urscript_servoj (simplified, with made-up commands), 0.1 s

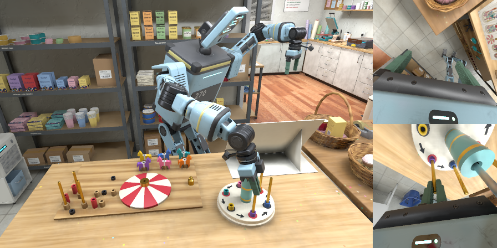R joints -57 138 59 56 -66 55 170, 683 -415 151, 32 10 -94, -30 95 0, 9. L joints 8 124 26 102 123 -90 24, 422 418 380, 0 0 -100, 0 -100 0, 110. Torso joints 436. Base. Camera 966 -1044 727, -63 64 -44, 72 69 -2
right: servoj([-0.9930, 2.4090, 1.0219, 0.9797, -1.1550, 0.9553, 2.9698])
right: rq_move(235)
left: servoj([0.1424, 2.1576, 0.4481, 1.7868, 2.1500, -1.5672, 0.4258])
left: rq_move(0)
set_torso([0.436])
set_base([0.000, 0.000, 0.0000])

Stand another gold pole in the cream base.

right: servoj([-0.9979, 2.4137, 1.0196, 0.9732, -1.1515, 0.9574, 2.9667])
right: rq_move(205)
left: servoj([0.1435, 2.1569, 0.4478, 1.7874, 2.1497, -1.5676, 0.4260])
